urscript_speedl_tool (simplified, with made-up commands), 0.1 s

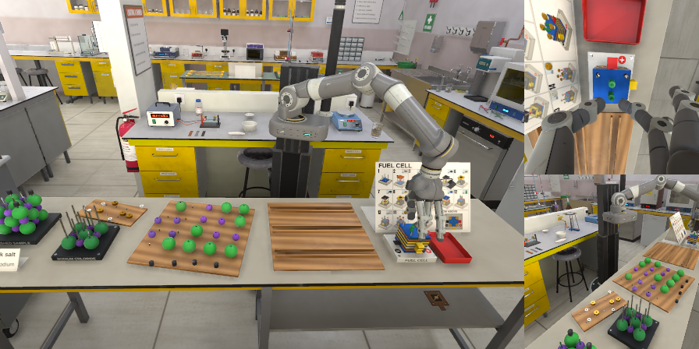R 564 625 815, 0 100 -5, 4 -5 -100, 21, tips 0 -23 175, 30 103 172, 0 22 178, -30 102 172. Base. Camera 775, 2 49 87, 100 -3 0

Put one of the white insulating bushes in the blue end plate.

speedl(in_tool([-0.005, 0.000, -0.026, 0.10, -0.02, 0.00]), a=5)
rq_move(208)
set_thumb([0.000, 0.000, 0.000])
set_index([0.000, 0.027, -0.029])
set_middle([0.000, 0.000, 0.000])
set_ring([0.000, 0.054, -0.039])
set_base([0.000, 0.000, 0.00])
